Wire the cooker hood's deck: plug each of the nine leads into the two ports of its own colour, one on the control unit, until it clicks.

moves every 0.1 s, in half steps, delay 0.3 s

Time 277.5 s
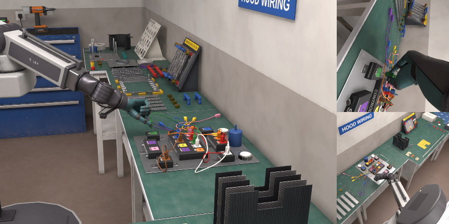C520 R482654651573564477530500596000t515537622i516560622m507533570r492528564l483531556e418610644

Rt502512496i501491498
Rt502511496i501492498
Ri501493498
Rt502510496
Ri501493498m500500501
Ri501494499r500501499l501500501
R504502500t501509497l501500502
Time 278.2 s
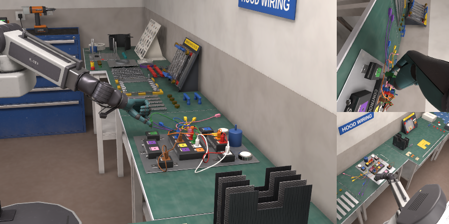C520 R482654651573564477530500596000t515537622i516560622m507533570r492528564l483531556e418610644

R510510500502500506500
R516518497504500512500m500500501r499501500
R514520499
R510516502502500504500t502509497m500500501
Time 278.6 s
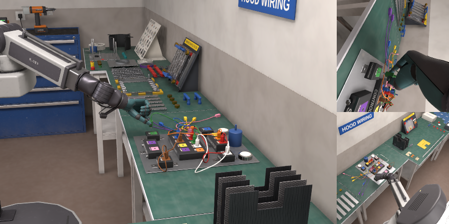C520 R482655651572566478530500596000t515537622i517560622m507533571r493529564l483531557e419610644

R506510504m500500501l501500502
R506508504
R508508504
R506506502
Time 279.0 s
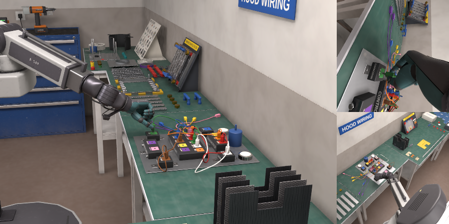C520 R484659651569569479530499596000t515537622i517560622m507533572r492530565l483531558e422612643

R504506502
R500506500
R498504498t503511496i500492498r500500498l500500501
R496504496t504512496i501490498m500500499l500499500
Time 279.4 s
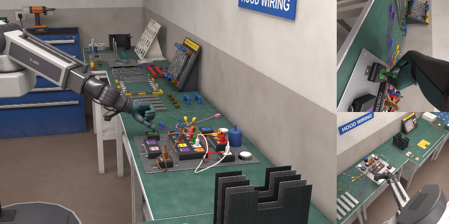C520 R485660652569569479530499596000t514537622i517560622m507533572r492530566l483531558e423613644

R498506498t504514495i501489497
Rt505515494i502487496m500500498r500500498l501500499
R502506500t505516493i503485495
R504506500t505516493i503483495
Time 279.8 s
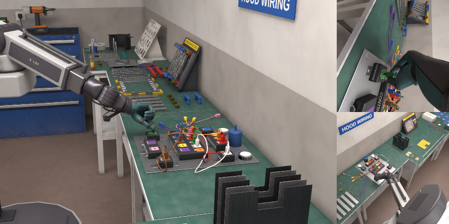C520 R484660651569569479530499596000t513537622i516560622m507533572r492529565l483531558e423613644

hold
hold
hold
hold
